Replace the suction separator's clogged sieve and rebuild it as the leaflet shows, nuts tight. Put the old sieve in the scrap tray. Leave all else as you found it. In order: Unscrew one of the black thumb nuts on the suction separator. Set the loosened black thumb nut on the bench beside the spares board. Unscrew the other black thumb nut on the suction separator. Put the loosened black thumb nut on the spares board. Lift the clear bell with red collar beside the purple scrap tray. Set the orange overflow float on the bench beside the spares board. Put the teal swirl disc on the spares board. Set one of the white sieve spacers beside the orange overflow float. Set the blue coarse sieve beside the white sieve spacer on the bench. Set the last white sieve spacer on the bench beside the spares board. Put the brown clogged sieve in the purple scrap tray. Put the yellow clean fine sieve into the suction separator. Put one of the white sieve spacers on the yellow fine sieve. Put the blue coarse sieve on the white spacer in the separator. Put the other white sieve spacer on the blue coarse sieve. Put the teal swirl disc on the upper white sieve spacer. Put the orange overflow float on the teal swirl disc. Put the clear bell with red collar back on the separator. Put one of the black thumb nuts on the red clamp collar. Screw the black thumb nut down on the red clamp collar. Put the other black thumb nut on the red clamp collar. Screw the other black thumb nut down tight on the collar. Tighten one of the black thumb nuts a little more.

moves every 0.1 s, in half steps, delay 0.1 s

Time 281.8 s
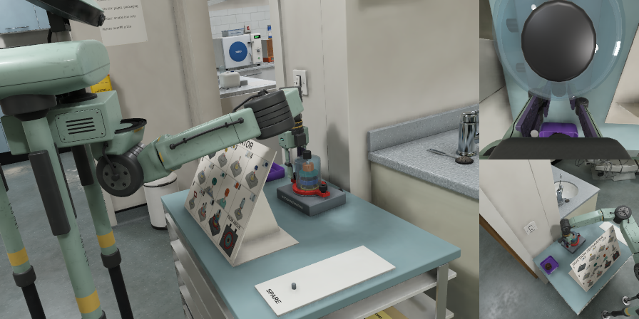C518 R534615551500600500422500438030e512547463

R500500500500380500500
R500500500500396500486
R500500500500480498500e498492500
R500500500500570500500
R500500502500612500500
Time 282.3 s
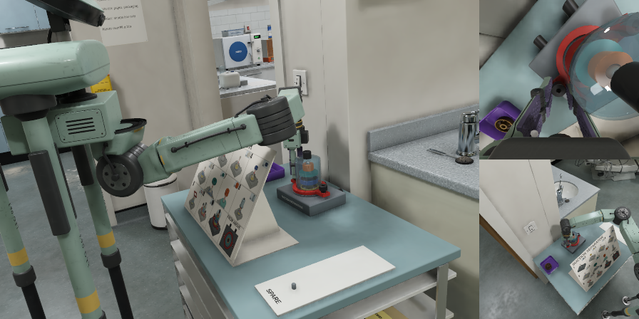C518 R534614551500600500462500407024e513549463

R500500500500620500500
R500500498500622500500
R500500498500612500500
R500500498498572500500
R500500498498528500490
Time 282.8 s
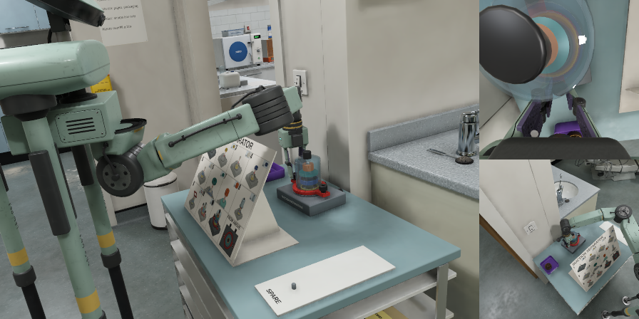C518 R534615551500600501401501484023e511543464

hold
R500500498500504500500
hold
hold
R500500498500502500512
hold
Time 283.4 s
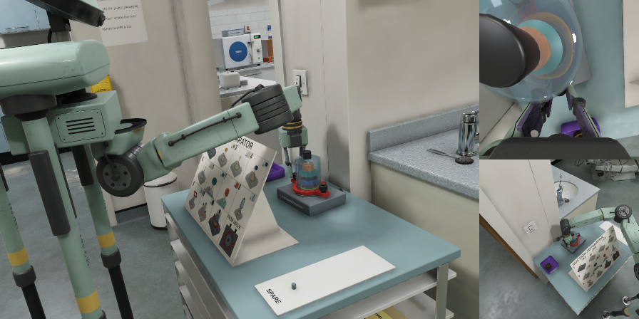C518 R534615551500600500401500490023e511543464

hold
hold
hold
hold
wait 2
R500478500
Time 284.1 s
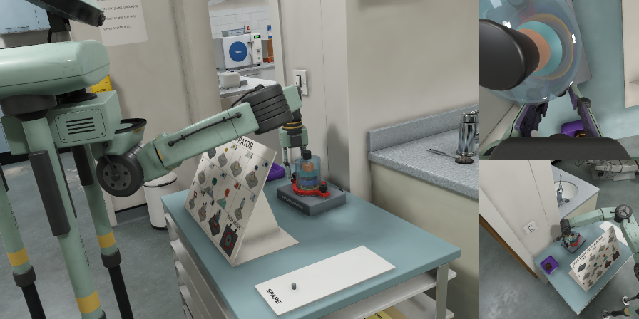C518 R534615551500600500400501490035e511543464

R500452500
R500422502e494482501
R502404502500502502500e495486503
R506396499500516502500e491472506
R512398492498534500500e491474506
